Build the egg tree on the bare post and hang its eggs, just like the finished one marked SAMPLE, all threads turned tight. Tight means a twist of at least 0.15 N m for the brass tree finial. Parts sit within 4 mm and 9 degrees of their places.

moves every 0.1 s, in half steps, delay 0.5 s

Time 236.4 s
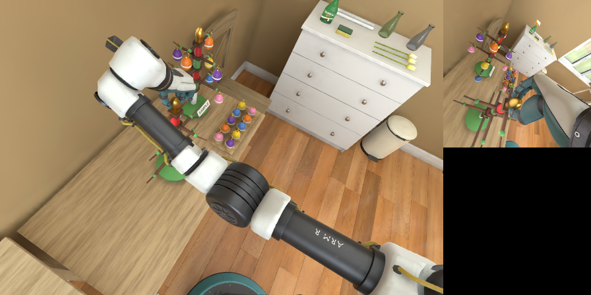C557 R489624358500600500563500577022t516528624i524564625m506567625r490543556l478542551e528603285

R502496496499412501500t499496500m500503500r500499503l500499503
R501498499500396500500i500503500r500498507l501498506
R500498497501388501500r500499506l501499503
R501496499501382501500l501497504
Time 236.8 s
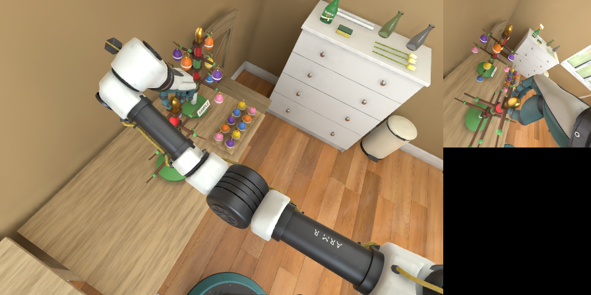C557 R489624358500600500556500583027t516526624i524568626m506569625r490543556l478542551e528605284

R500494497501380501500r500500502l501499503
R500494497500380500500r500500502
R502496496500380500500r500500502
R502496496499382501500r500500502l500500501
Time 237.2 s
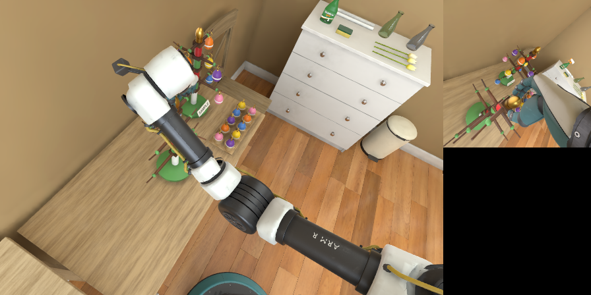C557 R490624358500600500488500599036t515522624i524573626m506572625r490540562l478540556e539621286

R502494496499382501500l500500501
R500494497499394501500
R500494497499408501500
R500494497499418501500
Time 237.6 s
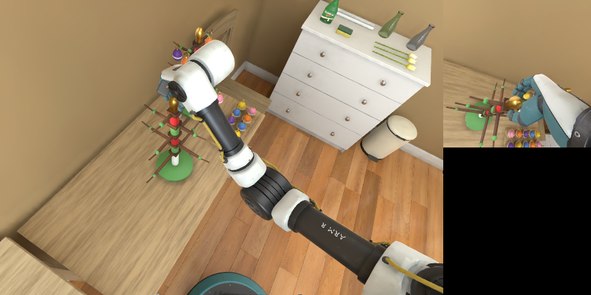C557 R490624358501600501425500566036t515521624i524573626m506572625r490540564l479539558e549624294

R502494496499432501500
R500496494499448501500
R503496495500468500500
hold
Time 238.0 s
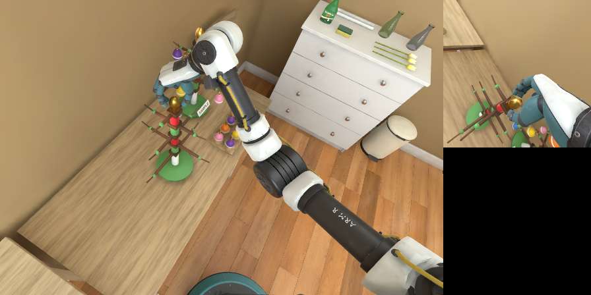C557 R490624358501600501400501494036t515521624i524573626m506572625r490540566l479539559e555614304

hold
hold
Rt500502500i499496500m500498500
Rt500505500i499494500m500496500
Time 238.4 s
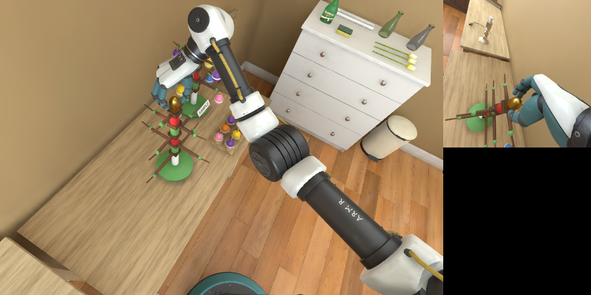C557 R489624358500600500412500452036t515521624i524573626m506572625r490540566l479539559e548598307

Ri500494500m500496500
R502496496t500504500i500494499m500496500
R502496496500504500500t500504500i500494499m500496500
Ri500497500m500496500
R502496496501508501500t500501500i500499500m499500500
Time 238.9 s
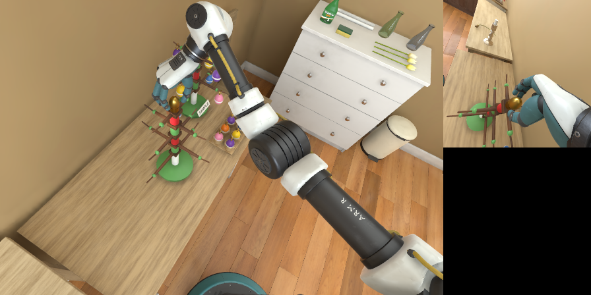C557 R490624358500600500413500450035t515522624i524572626m506572625r490540566l479539559e547595307

R503496497501512501500t500506498i499498499m500499499r500500499l500500499
R503496497500524500500t501510497i499496498m500497498r500500497l500500497
R502496496500536500500t501512497i499494498m500495498l501500497
R502496496500558500500r500500497
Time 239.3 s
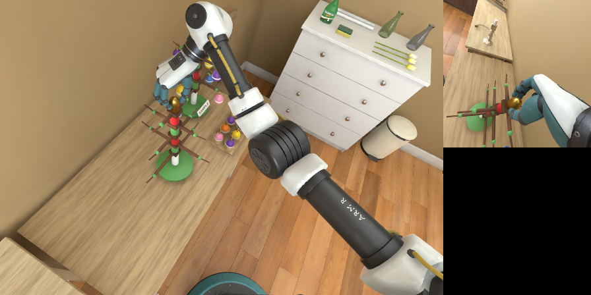C557 R489624358500600500413500451025t515526624i524565625m506567625r490540566l479539559e547595307

R502496496500576500500t501510498r500500497l501501497
R502496496500592500500
R502496496500604500500r500500497
R502496496500612500500r500500497l500500498
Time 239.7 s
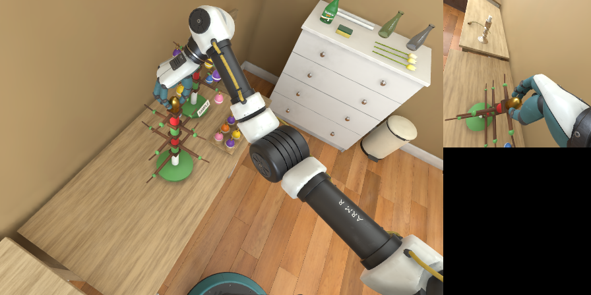C557 R490624358500600500409500459024t515527624i524565625m506567625r490540565l479539558e549600307

R500496497500616500500
R501496499500616500500r500501497l500501498
R503496497501616499500
R503496497501618499500
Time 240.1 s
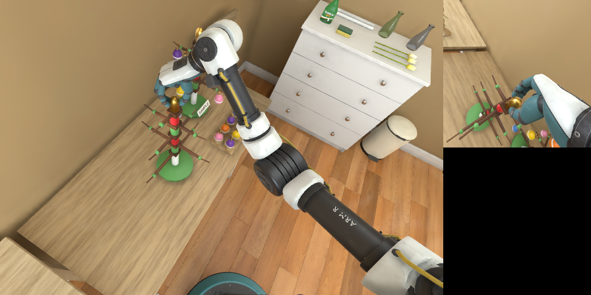C557 R490624358500600500400500507023t515528624i524565625m506567625r490540561l479540555e556615304

R503496497500618497500r499501499l500501499
R503496497500614497500
R504496496501606499500
R504494496501598499500
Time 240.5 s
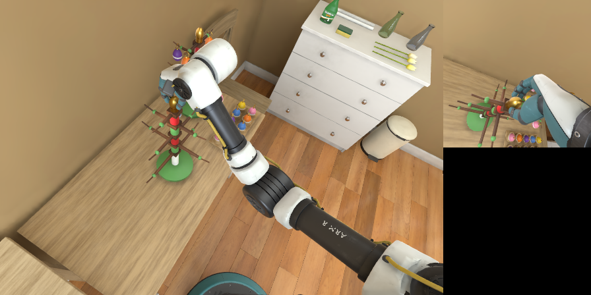C557 R489624358499600499434500576023t515528624i524565625m506567625r490541558l479540552e549624294

R504494496501576499500
R504494496501550499500
R504496496500526500500
hold
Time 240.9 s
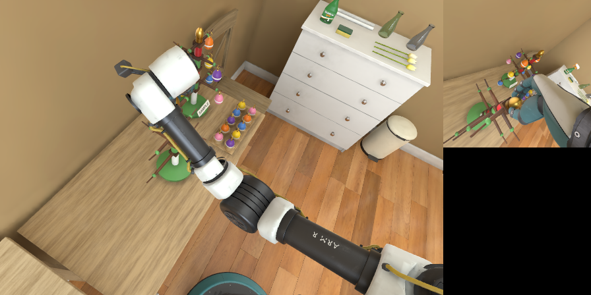C557 R489624358499600499510501600023t516528624i524565625m506567625r490542556l479542551e535618285

hold
Rr500501499
R503496497500496500500t500504499i499497499m500498499r500501500
R503496497500492500500t500499500i500501500m500501500r500499500
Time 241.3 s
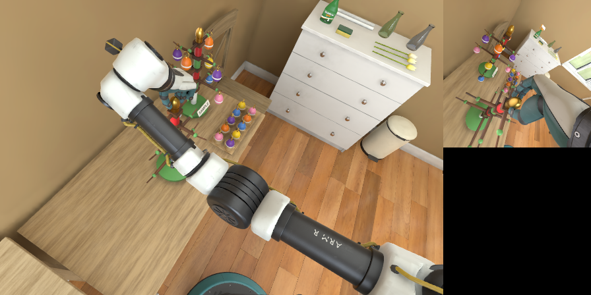C557 R489624358500600500560500580023t516528624i524565625m506566625r490542556l478542551e528605285

R503496497500480500500t500498500i500503500m500503500r500499500
R503496497501464501500t500496500i500504500m500505500
R503496497501436501500t499494500i500505500r500499502l500499502
R502496496500412500500r500499506l500499503
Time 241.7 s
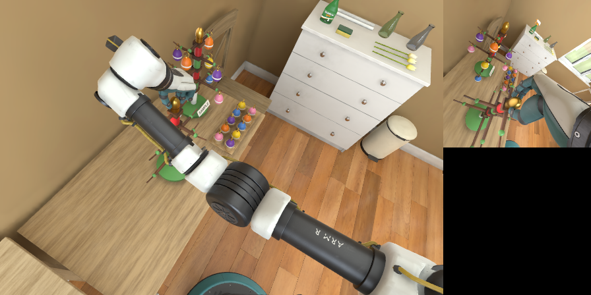C557 R489624358500600500563500577023t516528624i524565625m506566625r490542556l478542551e528603285

R500498497500396500500t499497500i499502500l501497504
R500498497500388500500l501499505
R501496499500382500500r500500502l500500503
R501494499500380500500m500501501r500500502l500500503
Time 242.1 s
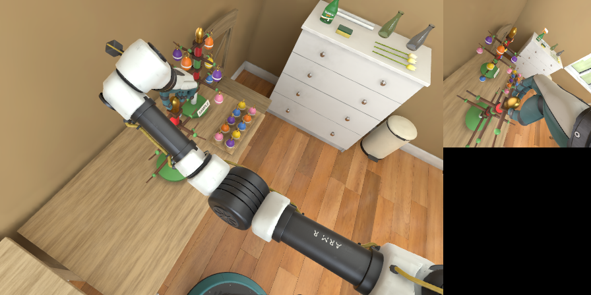C557 R490624358500600500548500588030t516525624i524569625m506570625r490541556l478542551e529608284

R500494497500380503500r500500502
R502496496499380501500r500500502l500500502
R502496496499380501500r500500502l500500502
R500494497499382501500
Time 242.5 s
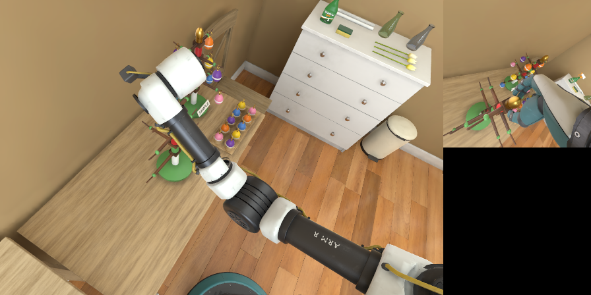C557 R490624358500600500478500597036t515521624i524572625m506572625r490540562l479539556e539621286

R500494497499394501500r500500501
R499494496497406503500
R502496496499418501500
R502494496500432503500
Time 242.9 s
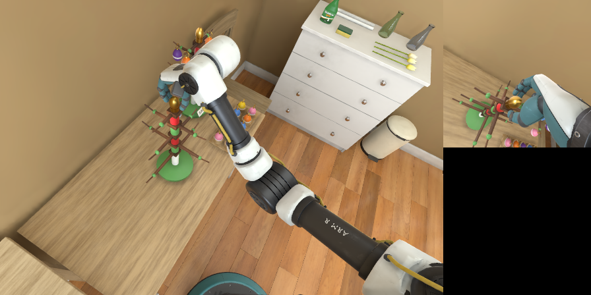C557 R490624358501600501413501549037t515521624i523572625m506573626r490540565l478539559e552623297

R502494496501448501500
R502494496500468500500
R503496495500486500500
hold
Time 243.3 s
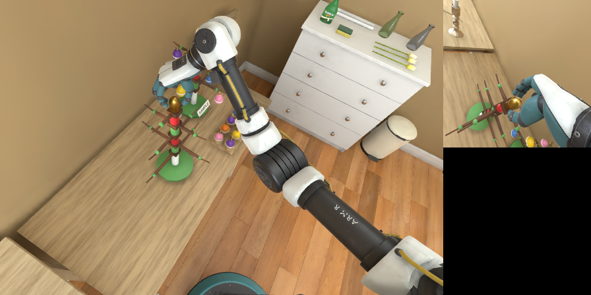C557 R489624358500600500402500479037t515521624i523572625m506573626r490540566l478539560e553610306

hold
hold
R500498494t500505500i500495500m500494500
hold
